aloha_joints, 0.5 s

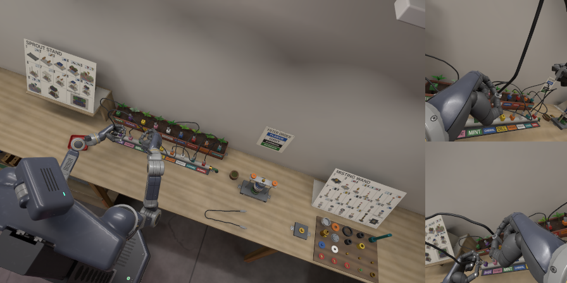R joints 14 29 -13 119 36 -76 57, 525 -79 359, 32 85 -41, 95 -31 10, 2, tips 18 34 106, 19 56 108, 6 45 62, -10 43 56, -22 42 51. L joints 24 13 -25 101 64 -47 11, 544 46 240, 23 -91 -35, -94 -13 -31, 2, tips 18 -34 106, 19 -56 109, 7 -45 63, -10 -43 56, -22 -41 51. Torso joints 568. Base. Camera -71 -465 1471, 53 4 -85, 31 -94 15
[0.425, 0.221, -0.435, 1.763, 1.119, -0.814, 0.187, 0.02, 0.018, -0.034, 0.106, 0.019, -0.056, 0.109, 0.007, -0.045, 0.063, -0.010, -0.043, 0.056, -0.022, -0.041, 0.051, 0.252, 0.513, -0.224, 2.083, 0.623, -1.322, 0.992, 0.02, 0.018, 0.034, 0.106, 0.019, 0.056, 0.108, 0.006, 0.045, 0.062, -0.010, 0.043, 0.056, -0.022, 0.042, 0.051, 0.568, 0.000, 0.000, 0.000]

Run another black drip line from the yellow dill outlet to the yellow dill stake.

[0.229, 0.469, -0.368, 1.686, 0.448, -0.804, 0.942, 0.00, 0.020, -0.050, 0.098, 0.023, -0.038, 0.096, 0.007, -0.045, 0.063, -0.011, -0.043, 0.056, -0.021, -0.041, 0.052, 0.130, 0.335, -0.229, 1.933, 0.210, -0.927, 1.169, 0.00, 0.020, 0.048, 0.100, 0.024, 0.038, 0.093, 0.006, 0.045, 0.063, -0.011, 0.042, 0.056, -0.022, 0.042, 0.051, 0.568, 0.000, 0.000, 0.000]
